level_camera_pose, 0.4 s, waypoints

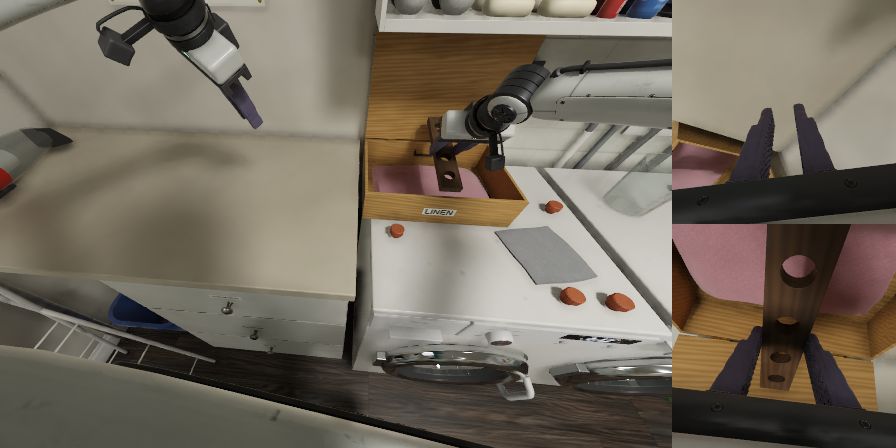R 287 319 535, 6 74 67, -100 1 8, 49. L -175 201 464, 8 87 49, -72 -29 63, 24. Base. Camera 482, 0 76 65, 100 0 0
R572580384506574567400501508049 L456550366508587549428471563024 B500500500

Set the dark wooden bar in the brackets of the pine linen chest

R572585388506573568400500508039
